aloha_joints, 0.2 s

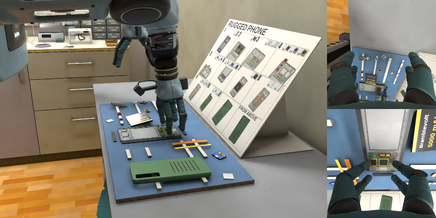R joints 97 11 -117 88 -89 62 166, 482 -3 40, 13 1 -99, -2 100 1, 46, tips 19 -31 131, 19 31 131, -19 31 131, -19 -31 131. L joints 76 70 -74 115 -93 95 54, 428 295 150, 0 0 -100, 98 18 0, 112, tips 19 66 131, 19 -66 131, -19 -66 131, -19 66 131. Torso joints 758. Base. Camera 264 -749 384, 23 90 -36, 97 -24 2
[1.333, 1.226, -1.285, 2.010, -1.621, 1.658, 0.950, 1.00, 0.019, 0.066, 0.131, 0.019, -0.066, 0.131, -0.019, -0.066, 0.131, -0.019, 0.066, 0.131, 1.693, 0.190, -2.047, 1.532, -1.562, 1.079, 2.895, 0.41, 0.019, -0.031, 0.131, 0.019, 0.031, 0.131, -0.019, 0.031, 0.131, -0.019, -0.031, 0.131, 0.758, 0.000, 0.000, 0.000]

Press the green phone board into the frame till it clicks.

[1.333, 1.226, -1.285, 2.010, -1.621, 1.658, 0.950, 1.00, 0.019, 0.066, 0.131, 0.019, -0.066, 0.131, -0.019, -0.066, 0.131, -0.019, 0.066, 0.131, 1.678, 0.159, -2.023, 1.501, -1.559, 1.057, 2.903, 0.52, 0.019, -0.038, 0.131, 0.019, 0.038, 0.131, -0.019, 0.039, 0.131, -0.019, -0.039, 0.131, 0.758, 0.000, 0.000, 0.000]
